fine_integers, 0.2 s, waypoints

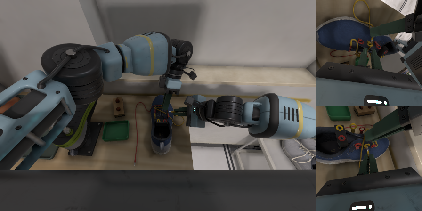R 458 -79 898, 42 59 -69, 88 -10 46, 4. L 473 -30 927, -43 19 -88, -90 -9 42, 13. Base. Head 0 54. Camera 164 0 1350, 59 0 -81, 0 -100 0
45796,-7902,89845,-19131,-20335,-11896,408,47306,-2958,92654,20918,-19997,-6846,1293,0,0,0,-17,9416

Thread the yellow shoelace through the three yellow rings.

45856,-7604,89888,-19140,-20331,-11888,13,47112,-2838,92188,20923,-19989,-6838,1293,3,6,0,-13,9413
